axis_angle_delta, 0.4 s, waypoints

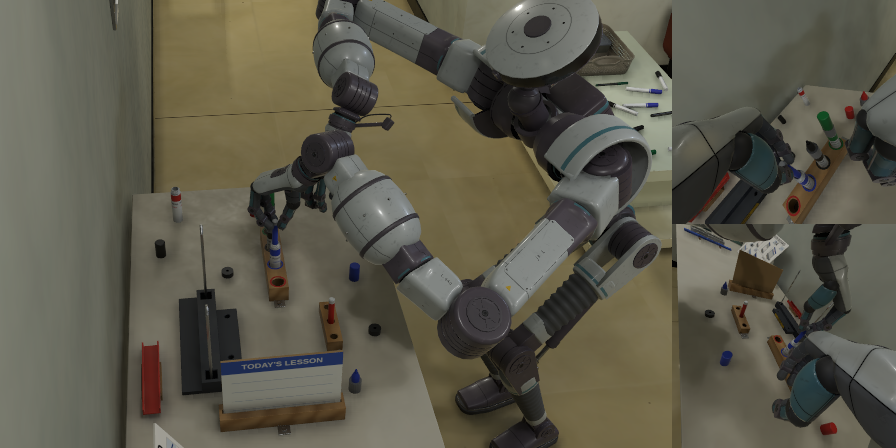R 589 -130 132, 1 0 -100, 89 45 1, 32, tips 21 32 153, 33 84 154, 9 85 154. L 745 -54 167, 0 0 -100, -77 64 0, 2, tips 22 -45 153, 34 -67 154, 9 -69 154. Base. Camera 1306 1384 1384, -35 -70 -62, -91 41 4

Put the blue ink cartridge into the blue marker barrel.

right position: -0.1 0.0 0.0; rotation: 0.02 0.10 -0.99 0.7; gripper: 3.2; thumb: 0.0 0.0 0.0; index: 0.0 0.0 0.0; middle: 0.0 -0.1 0.0
left position: -0.2 0.1 -4.0; rotation: 0.10 -0.11 0.99 0.9; gripper: 0.0; thumb: 0.0 -0.5 -0.2; index: -0.1 0.3 -0.1; middle: 0.0 0.2 -0.1
base: -0.1 0.0 0.0
